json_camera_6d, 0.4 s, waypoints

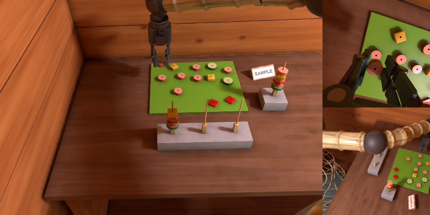R -1 -186 1039, 3 68 73, 100 -3 -2, 33. Base. Camera 725, -4 -69 -72
{"arm": {"position": [-0.001, -0.186, 1.039], "rotation": [-0.004, -0.729, 0.684, 0.999, -0.025, -0.021], "gripper": 0.033}, "base": [0.000, 0.000, 0.000]}

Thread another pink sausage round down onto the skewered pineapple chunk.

{"arm": {"position": [0.009, -0.151, 0.950], "rotation": [-0.003, -0.722, 0.691, 0.999, -0.026, -0.023], "gripper": 0.032}, "base": [0.000, 0.000, 0.000]}
